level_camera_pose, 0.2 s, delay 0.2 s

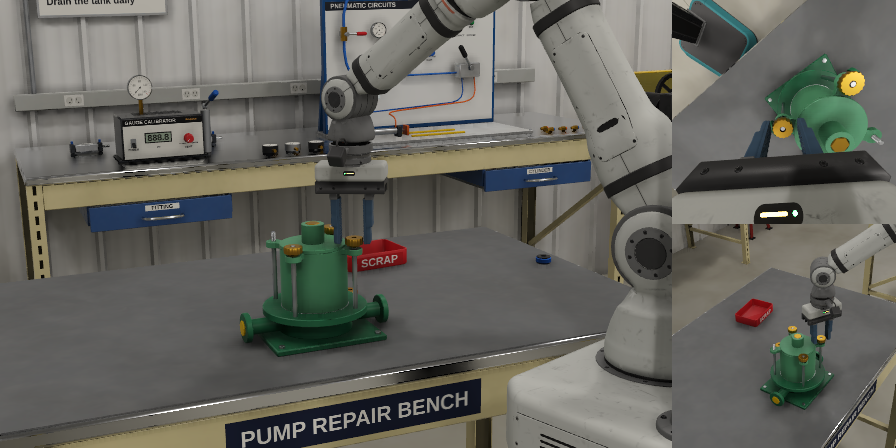R 19 369 1486, 0 100 0, -99 0 17, 37. Camera 544, -1 23 97, 100 2 0
R505592622500600500401500517037

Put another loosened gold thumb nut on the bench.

R505592622501600501457500590037
